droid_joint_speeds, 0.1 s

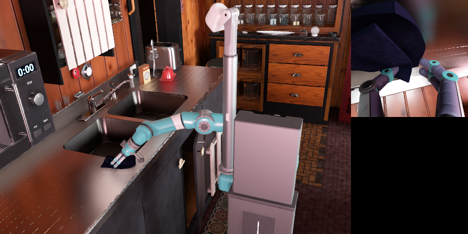R joints -107 77 31 -2 33 -92, -154 666 931, -25 66 -71, -97 -18 17, 34, tips 0 -25 122, 10 23 123, -10 23 123. Torso joints 582. Camera -1278 -195 1839, 81 38 -45, 40 -91 -7

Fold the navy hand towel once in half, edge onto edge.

[0.12, -0.02, 0.11, 0.80, -0.09, -0.50, 0.76, 0.000, 0.012, -0.005, 0.000, -0.014, 0.000, 0.000, -0.014, 0.000, 0.000]
